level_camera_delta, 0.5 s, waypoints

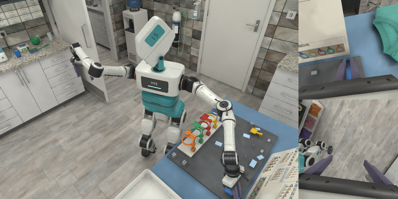R -561 845 1328, 0 100 0, -91 0 41, 128. L 407 1046 446, 26 92 -28, -73 0 -68, 14. Base. Camera 1079, -3 64 77, 100 5 0

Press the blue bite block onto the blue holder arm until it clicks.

R499500500 L484413528500500499486 B500500500
